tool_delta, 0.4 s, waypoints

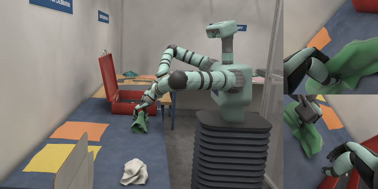R 60 429 1569, 8 100 1, -97 8 -21, 24, tips 13 21 104, 18 58 105, 3 58 105. L 4 480 1417, 0 100 0, 100 0 5, 24, tips 9 -11 105, 18 -46 107, 3 -49 108. Base. Camera 528, 1 23 97, 100 -4 0

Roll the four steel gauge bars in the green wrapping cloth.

R500499500500500500501t500500500i500500500m500500500 L502479486500499495485t507452482i497530484m502519489 B500500500
